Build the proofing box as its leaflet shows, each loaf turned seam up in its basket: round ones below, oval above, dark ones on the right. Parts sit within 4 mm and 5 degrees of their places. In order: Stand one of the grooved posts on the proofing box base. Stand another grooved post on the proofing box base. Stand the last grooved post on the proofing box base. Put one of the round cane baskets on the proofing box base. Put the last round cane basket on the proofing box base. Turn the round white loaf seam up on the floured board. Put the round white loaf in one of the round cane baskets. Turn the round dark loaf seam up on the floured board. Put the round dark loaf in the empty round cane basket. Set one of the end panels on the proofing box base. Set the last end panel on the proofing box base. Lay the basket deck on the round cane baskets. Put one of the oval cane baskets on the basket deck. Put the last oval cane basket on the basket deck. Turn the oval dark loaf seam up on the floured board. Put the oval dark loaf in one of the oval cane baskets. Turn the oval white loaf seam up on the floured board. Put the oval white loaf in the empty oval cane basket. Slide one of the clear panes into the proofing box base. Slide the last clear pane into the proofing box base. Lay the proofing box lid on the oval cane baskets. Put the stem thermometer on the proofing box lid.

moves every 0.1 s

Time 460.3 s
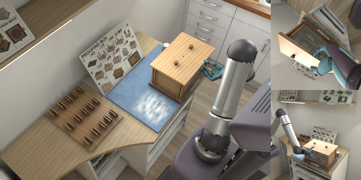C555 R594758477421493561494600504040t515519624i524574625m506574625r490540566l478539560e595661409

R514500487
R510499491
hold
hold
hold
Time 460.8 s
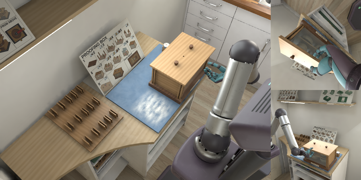C555 R598758474421493561494600504040t515519624i524574625m506574625r490540566l478539560e597661408

hold
B500497500
B499487500
B499474500
B499461500
B498451500
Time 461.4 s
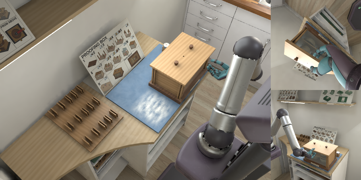C555 R604757481421493562494600504040t515519624i524574625m506574625r490540566l478539560e604661415

B497444501
R501500499 B497441501
B498440500
B498443500
B498449501
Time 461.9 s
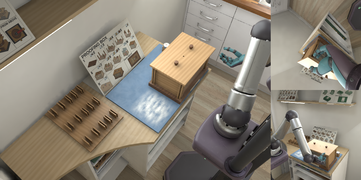C555 R627758504421493561494600504040t515519624i524574625m506574625r490540566l478539560e626661438

B498458501
B499469500
B499482500
hold
hold
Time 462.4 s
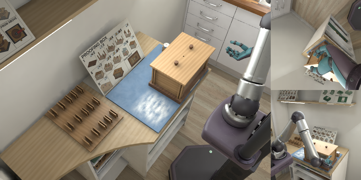C555 R637758514421493561494600504040t515519624i524574625m506574625r490540566l478539560e636661448

hold
hold
hold
hold
hold
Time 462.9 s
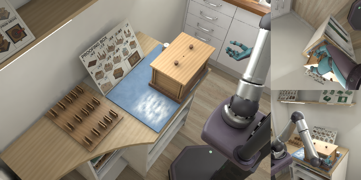C555 R636758513421493561494600504040t515519624i524574625m506574625r490540566l478539560e636661448

hold
R494491503500503504500t500490500i500510500m500510500
R488481507500507509500t500489500i500511500m500511500
R478467513500512515500
R471458516500516520500
R466450520500519524500
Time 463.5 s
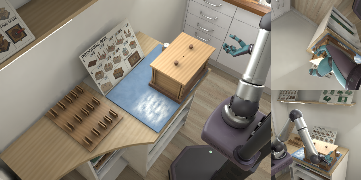C555 R631749518430483570481598505061t515509624i524585625m506585625r490540566l478539560e633657443

R464447522500522527500
R463447523499523529500
R463449522499523530500
R464454522499523530500
R465458522499523530500
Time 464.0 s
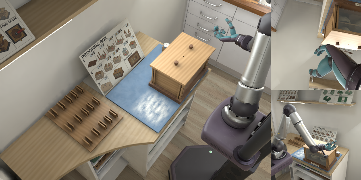C555 R617727528467463587447584515061t515509624i524585625m506585625r490540566l478539560e624649431

R466463521499523530500
R468467520499523530500
R470473520499523530500
R471477520498523530500
R472481519498523530500
